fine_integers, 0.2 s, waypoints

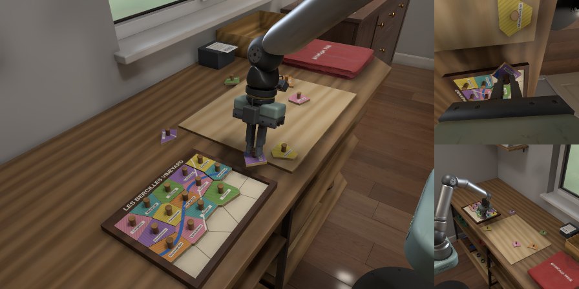R 494 195 82, -5 24 -97, -100 -1 5, 14. Camera 175 722 555, 51 -62 -60, -79 -61 -4
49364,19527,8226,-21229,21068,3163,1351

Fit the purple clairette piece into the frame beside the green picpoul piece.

50469,22273,8239,-17686,23406,2634,50
